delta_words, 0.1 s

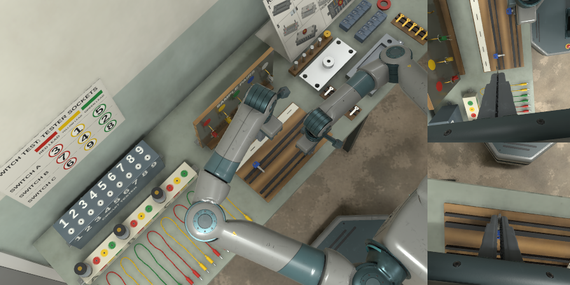R 198 1783 619, 0 100 0, -71 0 -70, 6. L 18 1491 566, 0 100 0, 71 0 -70, 1. Base. Camera 1813, -8 94 34, 100 8 0

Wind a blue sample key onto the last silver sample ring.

R left 1 up 48 away 2 tipnear 4 cw 3 close 6 L right 6 away 7 tipaway 0 close 1 B500500500
